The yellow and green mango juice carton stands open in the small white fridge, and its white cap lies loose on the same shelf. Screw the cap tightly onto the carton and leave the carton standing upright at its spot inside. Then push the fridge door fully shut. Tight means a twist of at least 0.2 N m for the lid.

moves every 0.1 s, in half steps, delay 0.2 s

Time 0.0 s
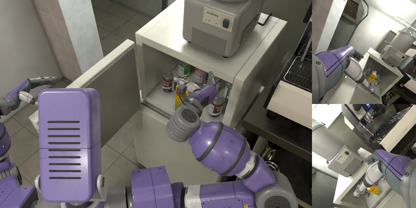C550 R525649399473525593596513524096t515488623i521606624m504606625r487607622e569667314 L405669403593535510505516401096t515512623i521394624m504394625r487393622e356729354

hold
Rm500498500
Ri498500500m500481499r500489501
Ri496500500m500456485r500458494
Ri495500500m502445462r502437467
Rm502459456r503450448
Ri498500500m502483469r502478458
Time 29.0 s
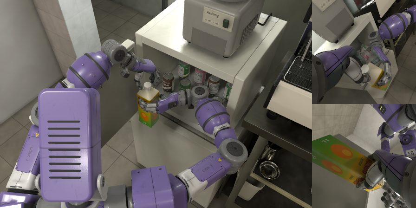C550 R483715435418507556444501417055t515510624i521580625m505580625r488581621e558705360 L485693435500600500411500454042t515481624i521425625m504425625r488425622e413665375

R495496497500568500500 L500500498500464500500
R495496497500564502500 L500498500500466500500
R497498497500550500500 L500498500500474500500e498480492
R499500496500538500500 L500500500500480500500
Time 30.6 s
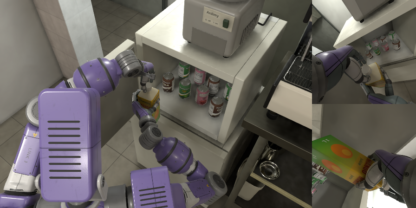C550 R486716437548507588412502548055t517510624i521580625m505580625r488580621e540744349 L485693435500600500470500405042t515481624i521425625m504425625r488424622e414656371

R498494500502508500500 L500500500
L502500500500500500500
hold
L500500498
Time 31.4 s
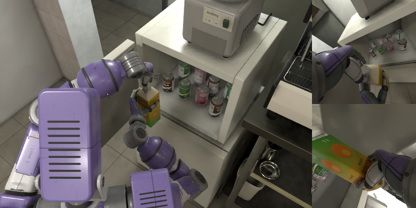C550 R486715437564506576424502564055t516510624i521580625m505580625r488580621e528749355 L485693434500600500480500402042t515481624i521425625m504425625r488424622e416656371

Lt500495500i500504500m500505500r500505500
hold
Lt500496500i500504500m500505500r500505500
Lt500496500i500504500m500505500r500505500
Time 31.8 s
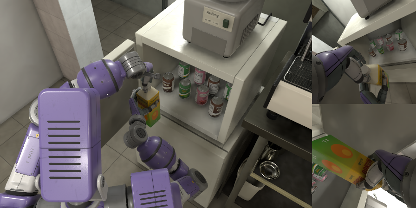C550 R486715437564506576423502564055t516510624i521580625m505580625r488580621e528749355 L485693434500600500480500402040t515480624i521425625m504426625r488426622e416656371

Li500504500m500505500r500505500
Lt499497500i500504500m500505500r500506500
Lt499501500i500504500m500505500r500506500
Li500504500m500501500r500506500
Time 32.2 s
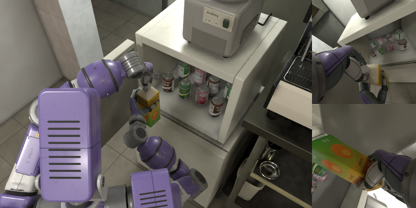C550 R486715437564506576423502564055t516510624i521580625m505580625r488581621e528749355 L485693434500600500480500402028t516475624i521431625m504433625r488433622e416656371

Lt500501500i500504500m500499500r500506500
Li500502500r500506500
Lt501488498i499505499m500505499r500500499
Lt502479495i499509497m500508498r500498500
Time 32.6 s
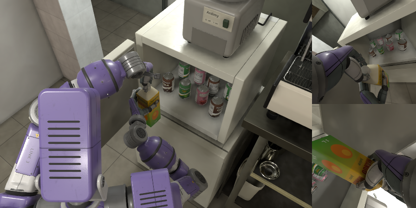C550 R486715437564506576424502564055t516510624i521580625m505580625r488580621e528749355 L485693434500600500480500402027t515477624i522435625m504435626r488440622e416656371

R500498498500494502500 L500500500500502500500t501486497i499506498m500505498
R501498498500482502500 L500500500500508500500t501485496i500508497m501505498
R503498497500470500500 L500500500500516500500t501483495i500510497m501506498
R503498497500460500500 L500500498500522500500t500481495i500511497
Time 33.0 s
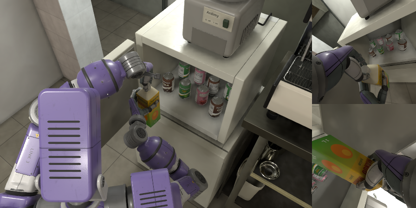C550 R486715437563506577423501563055t516510624i522580625m505580625r488581621e528749354 L485693434500600500479500402024t516474624i521435625m503436626r488441622e416656371

R501498498500454500500 L498500499500524500500
R501498498500452500500 L498500499500526500500m500507497
R503498497500460500500 L500500500500522500500
R504498499498470500500 L500500500500516500500
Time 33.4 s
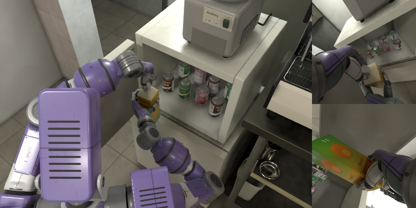C550 R486715437542506591409501542055t515510624i522580625m505580625r488581621e544741348 L485693434500600500466500406023t516473624i522435625m504435626r488440622e413657372

R502496500498480500500 L500498500500510500500
R500496500500484500500 L498498500500508500500
R500498498500484500500 L498500500500508500500
R501498498500484500500 L500500498500508500500
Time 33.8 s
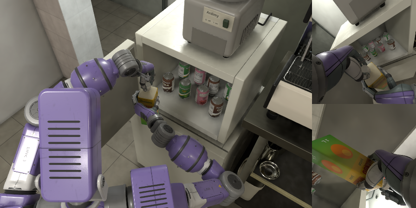C550 R485715437520507598402502520055t515510624i522580625m505580625r488581621e556729343 L485693434500600500455500411023t516473624i522435625m503436625r488440622e411659373

R502498500500476500500 L500500498500512500500t499482494
R502498500500464500500 L500500500500520500500
R502498500500462500500 L500500500500520500500
R502498500500470502500 L500500500500516500500
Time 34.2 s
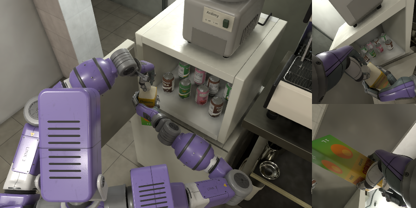C550 R485715437507507600400502507055t515510624i522580625m505580625r488581621e561721341 L485693434500600500449500414023t516473624i522435625m503436625r488440622e410660374

R501498498500476502500 L500500498500512500500
R500496498500478500500 L500500498500512500500
R502496500500480500500 L500498498500512500500
R504496499500478500500 L500500500500512500500
